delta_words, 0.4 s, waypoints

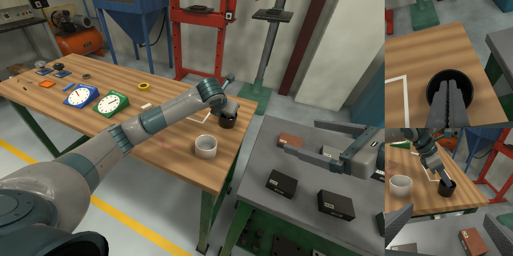R 317 381 371, -46 44 77, 81 -15 57, 128. L 152 506 627, 38 75 53, 81 0 -58, 3. Camera 1408, 0 68 73, 100 0 0

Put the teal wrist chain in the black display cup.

R right 0 tipaway 0 L down 4 close 3
